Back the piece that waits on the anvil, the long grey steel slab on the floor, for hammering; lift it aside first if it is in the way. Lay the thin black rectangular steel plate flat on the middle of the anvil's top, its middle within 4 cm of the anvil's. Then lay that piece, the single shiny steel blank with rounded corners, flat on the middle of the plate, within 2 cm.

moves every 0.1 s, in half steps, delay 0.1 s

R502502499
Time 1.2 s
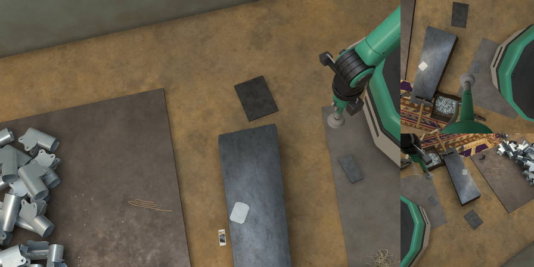C565 R547810389496600500585503552040e608695416

R490506492499500502500
R473514484497500505500
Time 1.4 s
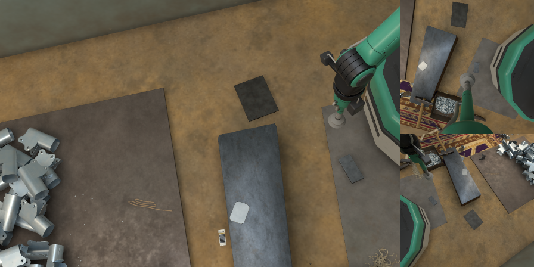C565 R547810389496600500585504552040e608695415

R449526472493498512500
R430536460489498519500
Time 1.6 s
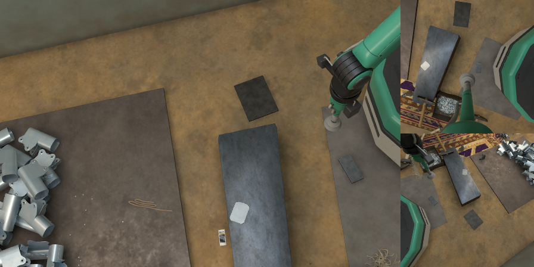C565 R542812386493600498585508553040e605697414

R420542453486498526500
R419544451484498533500
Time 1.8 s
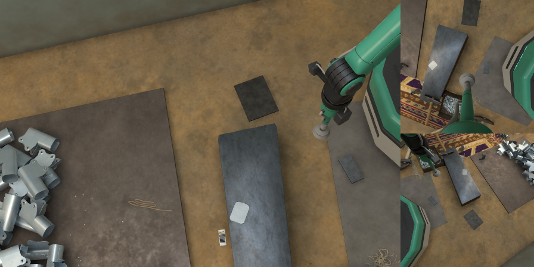C565 R533817382484599493583517553040e600700412

R422544452483498537500
R426540453481498538500
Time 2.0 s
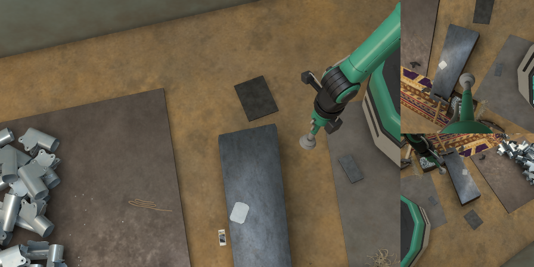C565 R525821377472595487580530552040e597703410

R427542451481498538500
R430542444481498538500
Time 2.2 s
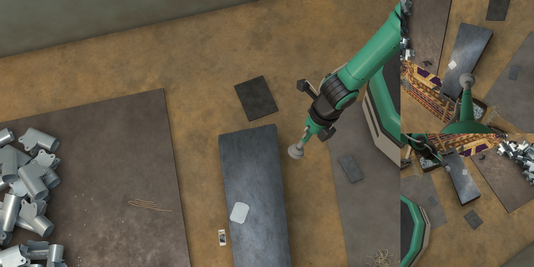C565 R517825372461590481575543550040e593707408

R427546442482498536500
R418550445484498533500
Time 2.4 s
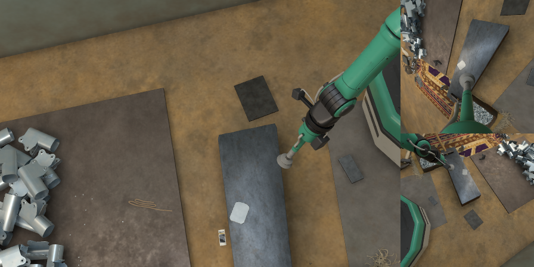C565 R509830367451583475568555548040e589712405

R424552445
R434548443502498499500
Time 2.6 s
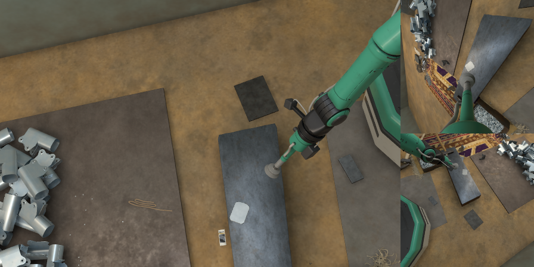C565 R500835362445579472564561546040e583720402

R440540453509498485500
R448538468513500480500
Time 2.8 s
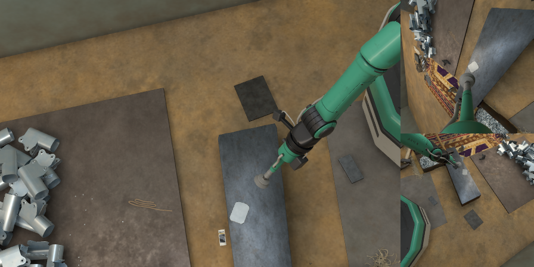C565 R493839358450582474567557548040e578727400

R461538469513500480500
R461538471511500481500
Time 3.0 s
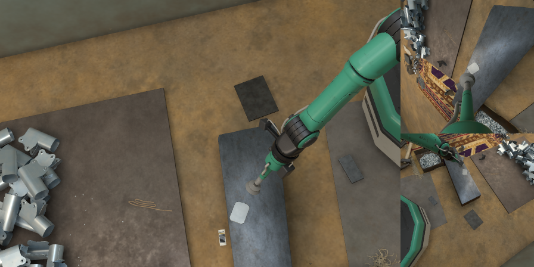C565 R489843355456587478571549551040e574734397

R467536476508500483500
R473532482505500488500
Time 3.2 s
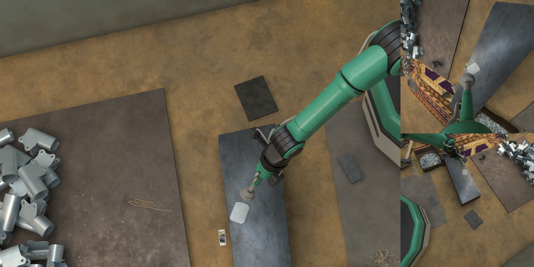C565 R485847352462591481574542552040e571743395

R483522490504500493500
R493512496501500498500
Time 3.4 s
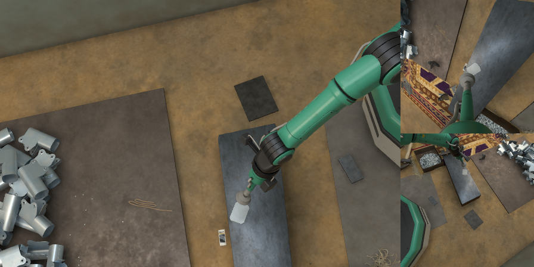C565 R483850351465592482576538553040e569750394

hold
hold
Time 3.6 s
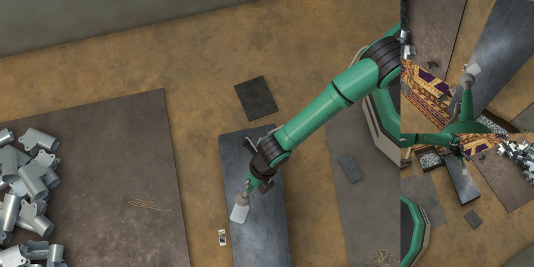C565 R483850351465592482576538553040e569750394

hold
R502506499
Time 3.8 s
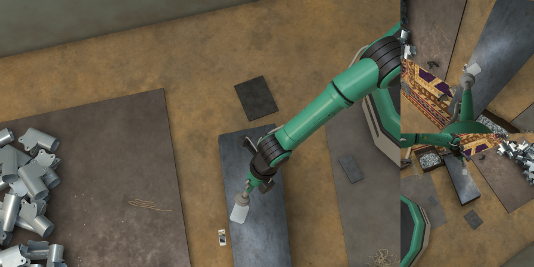C565 R483850351465592482575539553040e569750394

R502518499e499516502
R502536499e499534502
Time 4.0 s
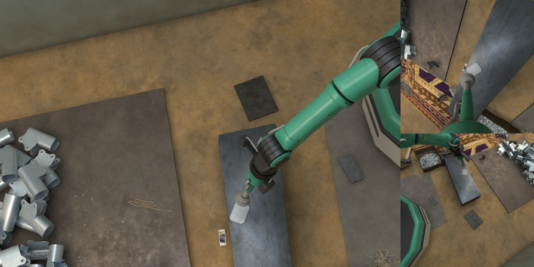C565 R483851351465592482575539553040e569751394

R502550499e497546503
R500548500e497544503
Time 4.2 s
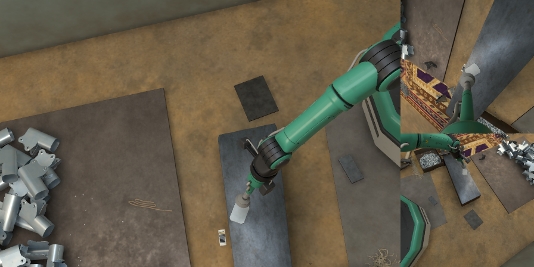C565 R483857351465592482575539553040e569756394

R500544500e497542505
R500542500e499540504
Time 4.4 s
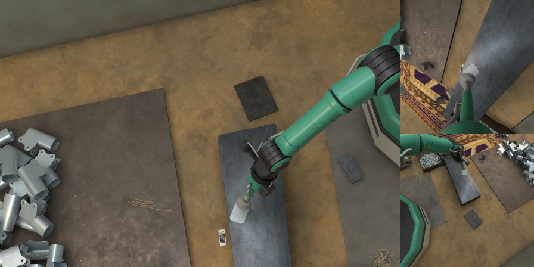C565 R483861351465592482575539553040e569761394

R500540500e499538504
R500534500e499534502
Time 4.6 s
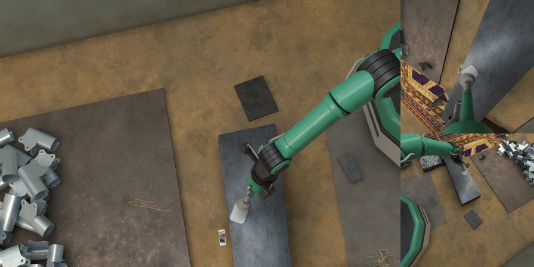C565 R483866351465592482575539553040e569765394

R500534500e499534504
R500534500e499534504
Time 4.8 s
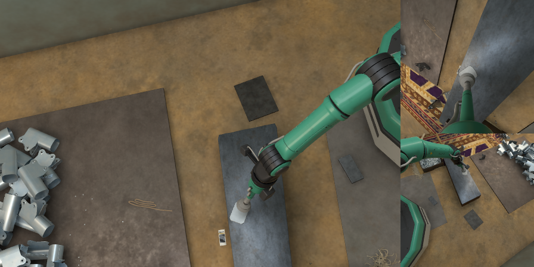C565 R483869351465592482575539553040e569768394

R502526499e501528504
Re499514504
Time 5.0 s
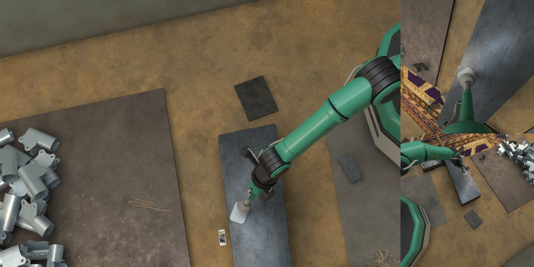C565 R483872351465592482575539553040e569772394

hold
hold
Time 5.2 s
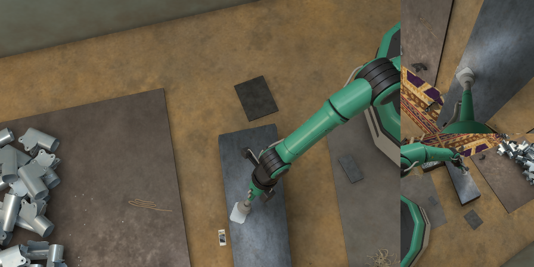C565 R483872351465592482575539553040e569772394

hold
hold
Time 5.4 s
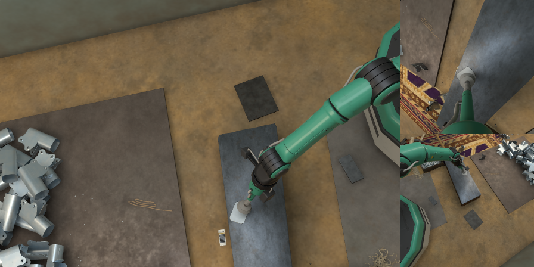C565 R483872351465592482575539553040e569772394

R490518494501500498500
R483532492503500495500
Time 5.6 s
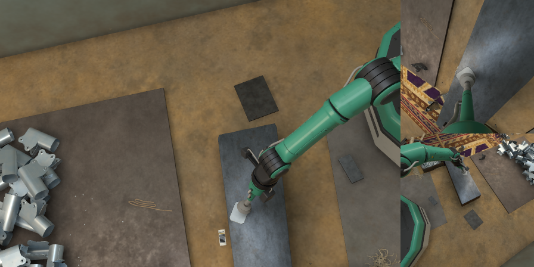C565 R482873350466592482576538553040e569774394

R485540491503500495500
R485528491
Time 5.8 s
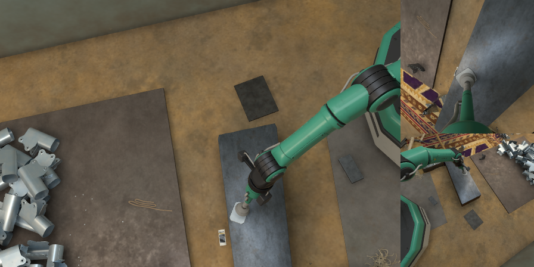C565 R480877349468593483577536554040e568782393

R488524493
R491522496500500500460
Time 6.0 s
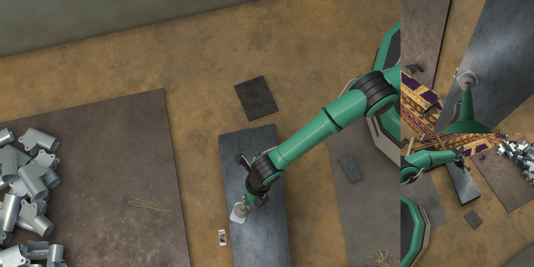C565 R479879349468593483576536554040e568788393

R495518497
R498512499
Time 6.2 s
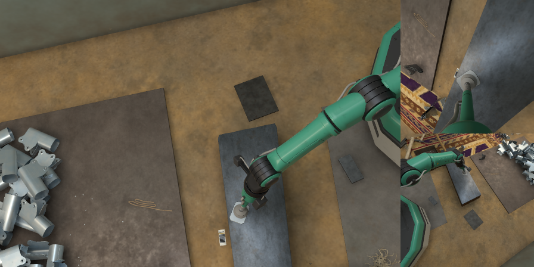C565 R478880348468593484577535554040e567792393

R500508500
hold
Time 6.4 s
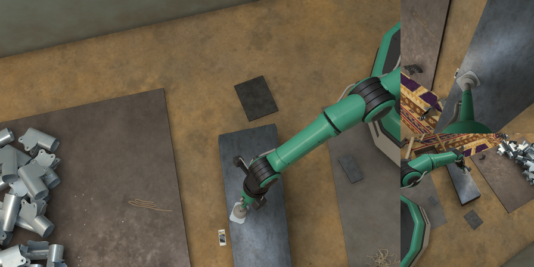C565 R479880348469594484577535554000e568793393

hold
hold
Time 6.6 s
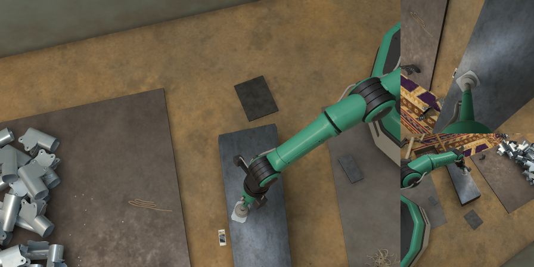C565 R479880349471594484577533554000e568795394

hold
hold
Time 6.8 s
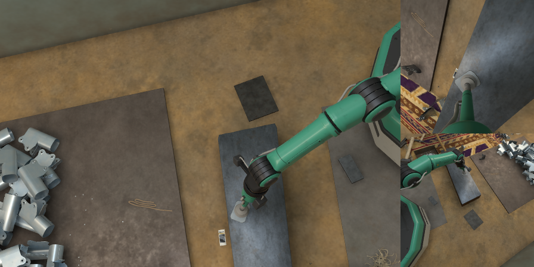C565 R479880349469594484577534554000e568794394

hold
R496492499
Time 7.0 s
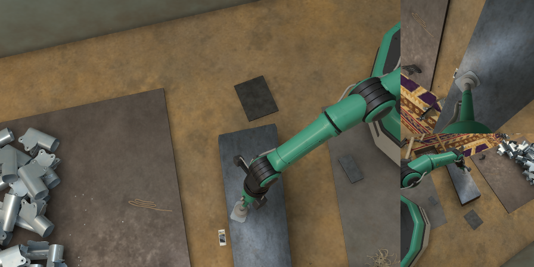C565 R479880349469594484577534554000e568794393

R497476503499500504500
R496464509497502511500
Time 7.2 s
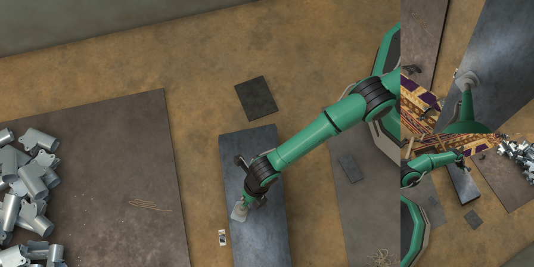C565 R479878349469594484577535554000e567790394

R502466514493502514500
R506472521489502519500
